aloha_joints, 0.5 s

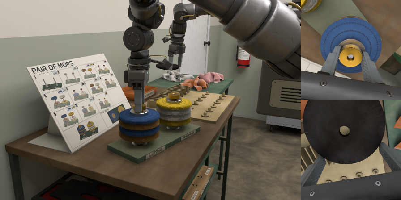R joints 119 41 -132 70 -73 24 -59, 607 -481 165, 8 -3 -100, -9 -100 3, 106. L joints 125 23 -127 117 -57 19 -163, 473 195 147, 0 0 -100, -32 95 0, 41. Torso joints 713. Camera 93 913 405, 41 -87 -28, -90 -43 0
[2.179, 0.408, -2.211, 2.044, -0.996, 0.334, -2.840, 0.37, 2.073, 0.711, -2.306, 1.223, -1.269, 0.420, -1.029, 0.97, 0.713]

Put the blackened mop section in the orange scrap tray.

[2.185, 0.407, -2.210, 2.041, -0.998, 0.341, -2.850, 0.53, 2.074, 0.712, -2.306, 1.225, -1.269, 0.418, -1.028, 0.88, 0.713]
